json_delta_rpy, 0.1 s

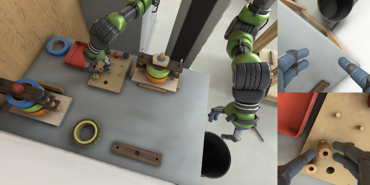R 560 -220 868, -3 3 -100, -79 62 4, 30, tips 0 -24 146, 12 23 147, -12 23 146. L 523 347 961, 12 2 -99, 59 81 8, 52, tips 0 35 145, 12 -34 146, -12 -34 147. Base. Camera 820 149 1521, -38 -20 -91, -58 82 6

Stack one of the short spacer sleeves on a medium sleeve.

{"left": {"grip": 0.42}}
